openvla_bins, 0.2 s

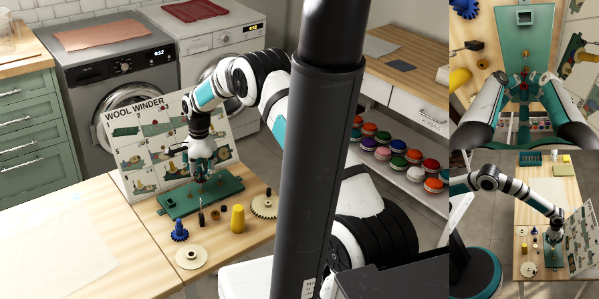R -75 76 1355, 0 81 59, 39 -54 74, 13, tips 0 -15 146, 14 -4 146, 9 12 146, -9 12 146, -15 -4 147. Base. Camera 960, 0 -81 -59

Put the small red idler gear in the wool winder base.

127 134 136 128 128 128 0 128 128 128 128 128 128 128 128 128 128 128 128 128 128 128 128 128 128
